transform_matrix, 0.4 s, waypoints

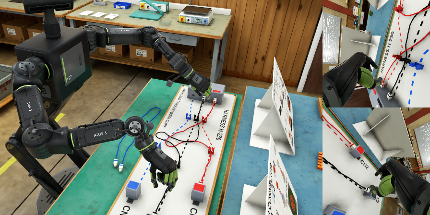R 636 -354 129, 5 -32 -94, 100 3 4, 19, tips 16 23 124, 15 71 125, 6 43 74, -10 41 66, -21 39 60. L 643 251 126, 23 46 -86, -90 43 -1, 19, tips 15 -23 124, 15 -70 125, 7 -44 74, -10 -41 66, -21 -39 60. Base. Camera 831 -978 884, -26 79 -56, 95 33 2
right matrix: -0.014 0.999 0.050 0.636 0.946 0.030 -0.323 -0.354 -0.324 0.043 -0.945 0.129; gripper: 0.019; thumb: 0.016 0.023 0.124; index: 0.015 0.071 0.125; middle: 0.006 0.043 0.074; ring: -0.010 0.041 0.066; little: -0.021 0.039 0.060
left matrix: -0.360 -0.905 0.228 0.643 -0.777 0.426 0.464 0.251 -0.517 -0.010 -0.856 0.126; gripper: 0.019; thumb: 0.015 -0.023 0.124; index: 0.015 -0.070 0.125; middle: 0.007 -0.044 0.074; ring: -0.010 -0.041 0.066; little: -0.021 -0.039 0.060
base: 0.000 0.000 0.000

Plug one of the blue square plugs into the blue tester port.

right matrix: -0.014 0.999 0.050 0.637 0.946 0.030 -0.324 -0.354 -0.325 0.043 -0.945 0.129; thumb: 0.016 0.022 0.124
left matrix: -0.717 -0.542 0.439 0.594 -0.466 0.840 0.278 0.156 -0.519 -0.005 -0.855 0.120; gripper: 0.018; thumb: 0.016 -0.023 0.124; index: 0.015 -0.071 0.125; ring: -0.010 -0.041 0.065; little: -0.021 -0.039 0.059
